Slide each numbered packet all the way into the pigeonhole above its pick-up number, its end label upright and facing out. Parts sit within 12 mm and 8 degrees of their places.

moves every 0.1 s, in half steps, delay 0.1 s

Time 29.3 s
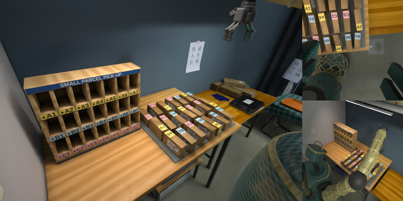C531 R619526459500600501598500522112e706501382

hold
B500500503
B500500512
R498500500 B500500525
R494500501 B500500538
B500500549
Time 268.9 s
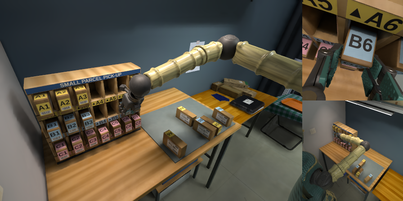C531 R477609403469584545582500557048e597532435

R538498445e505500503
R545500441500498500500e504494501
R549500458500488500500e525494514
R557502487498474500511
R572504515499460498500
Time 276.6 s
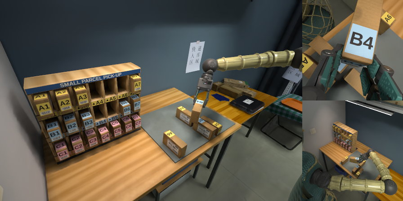C531 R572610428470585456417500556042e709542449

R413488434502550499500
R413492436502548499500
R413496436502548500500e429468514
R413500436502548499500e414464514
R416502439502546499500
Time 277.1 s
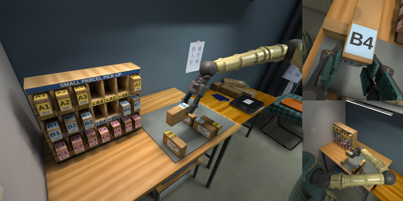C531 R552609412457586473447500584042e691533453

R418504441500544500500
R420506441500544500500e388456502
R420504441502544500500e381468498
R418502441501544502500e380486496
R414500438499546504500e374494492
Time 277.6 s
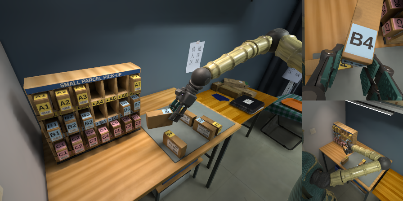C531 R530610397450586493485500599042e661524453

R412496438501546506500e363490481
R410494437502546507500e360490474
R410492437502546507500e358496466
R410490437502548507500
R412490440502548507500
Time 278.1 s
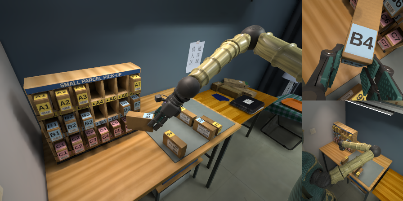C531 R504608379449584518533500594042e623521445

R410488437503546505500e356494432
R410488437501546502500e364494426
R412488438501546502500e368498417
R414488438501546502500e376500410
R418488441502544500500e386504409
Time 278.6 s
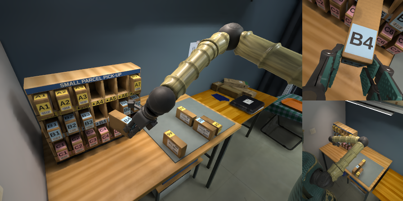C531 R483605364459583537567500574042e587520424

R430490450500538500500e407508418
R448494461500528500500e436508439
R468496478500516502500e464504462
R488496491500506502500
hold
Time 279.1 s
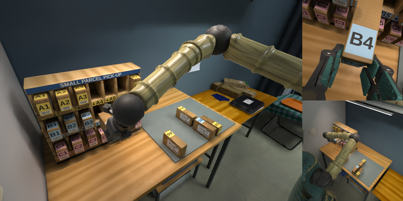C531 R471604355468584545582500557042e572521410

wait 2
R500500500
hold
R501500502
R501500502
hold
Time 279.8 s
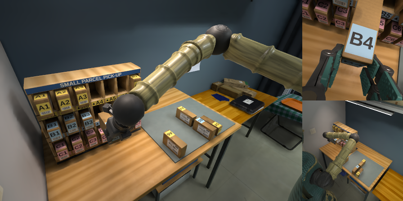C531 R471604356468583545582500557042e572521410

R500500500
hold
R497500503
R488500518
R476498533
R469498544e506510510
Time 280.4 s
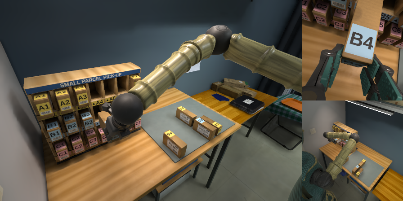C531 R468604360468584545582500557042e572521411

R466498547e505514512
R465500551e507512512
R464500553e506510510
R463500553e504510507
R462498555e501510504
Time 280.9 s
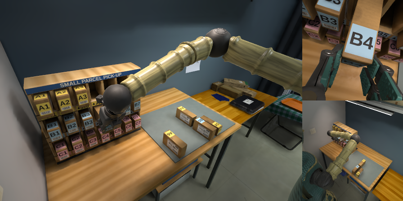C531 R459604374468584545582500557042e573525413

R463500553e500510502
R465502549e498512501
R469504542
R475504535
R488504518
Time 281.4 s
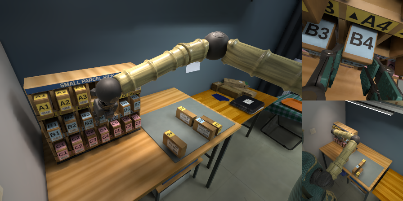C531 R449605387468584545582500557042e572528413

R497502505
hold
hold
R500502500500498500510
R500502500500498500506
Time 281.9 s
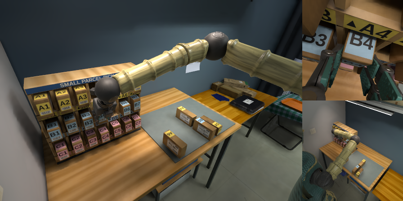C531 R449605387468583545582500558047e572528413

R500500500
hold
R503498495
R515500479
R528500461e503498503
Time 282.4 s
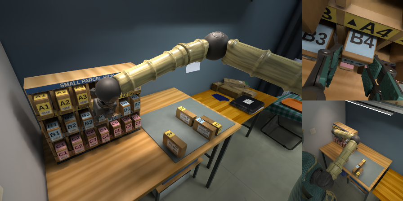C531 R451605385468583545581500558048e573527413

R538498445e504492501
R547500441498500500500e504488501
R556502456497500497500e517488514
R568504482493500494506e532492530
R585508504489500493500e552492548
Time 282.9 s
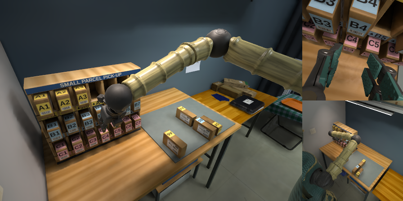C531 R467606374469585542581501558052e577525417

R600510520488500491500e568496560
R607512526488498491500e579502566
R605512525488498491500e580504562
R604512527488498489500e582506559
R604512531486498488500e585508556
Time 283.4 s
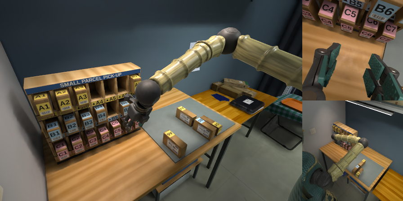C531 R492609380474591533580501560054e597525433

R604512531486500488500e588506552
R604512531488500489500e589508548
R604514531488498489500e595512548
R603512533488498489500e600512545
R603512533488500491500e602512539
